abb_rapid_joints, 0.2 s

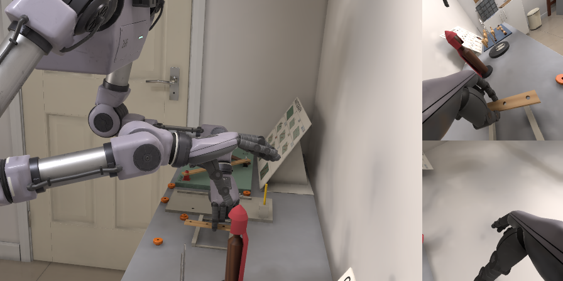R joints -35 30 140 -161 20 168, 351 -150 346, 70 8 -71, 60 48 64, 96, tips 15 -12 123, 26 105 124, 5 106 125, -16 106 122, -40 102 103. L joints -20 1 110 38 -81 -78, 273 172 64, 0 -1 -100, -25 97 -1, 6, tips 13 -31 124, 22 -61 125, 5 -44 65, -12 -41 57, -27 -39 53. Torso joints 579. Base. Camera 354 -989 690, -9 95 -31, 99 11 6
T_ROB_R: MoveAbsJ [-35.4,29.8,140.4,-161.2,20.4,168.3], vmax, fine, tool0;
T_ROB_R: g_MoveTo 96.0;
T_ROB_R: Set_thumb [15.0,-12.1,123.1];
T_ROB_R: Set_index [25.9,105.5,124.4];
T_ROB_R: Set_middle [5.0,106.4,125.3];
T_ROB_R: Set_ring [-16.1,106.2,121.7];
T_ROB_R: Set_little [-39.7,102.0,103.2];
T_ROB_L: MoveAbsJ [-19.7,1.3,109.6,37.7,-81.0,-78.0], vmax, fine, tool0;
T_ROB_L: g_MoveTo 6.3;
T_ROB_L: Set_thumb [12.7,-30.8,123.9];
T_ROB_L: Set_index [21.7,-60.7,124.6];
T_ROB_L: Set_middle [5.0,-43.6,64.7];
T_ROB_L: Set_ring [-11.6,-41.4,56.8];
T_ROB_L: Set_little [-27.4,-38.6,52.8];
Set_torso [578.7];
Set_base [0.0,0.0,0.0];

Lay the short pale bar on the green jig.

T_ROB_R: MoveAbsJ [-35.4,29.7,140.4,-161.2,20.4,168.2], vmax, fine, tool0;
T_ROB_R: Set_index [25.9,105.4,124.4];
T_ROB_R: Set_middle [5.0,106.3,125.3];
T_ROB_R: Set_ring [-16.1,106.2,121.8];
T_ROB_L: MoveAbsJ [-19.5,6.2,116.2,41.0,-83.6,-70.1], vmax, fine, tool0;
T_ROB_L: g_MoveTo 0.0;
T_ROB_L: Set_thumb [18.7,-50.8,116.9];
T_ROB_L: Set_index [19.9,-42.4,117.2];
T_ROB_L: Set_middle [5.0,-44.6,62.7];
T_ROB_L: Set_ring [-11.6,-42.4,55.8];
T_ROB_L: Set_little [-27.4,-39.5,50.8];
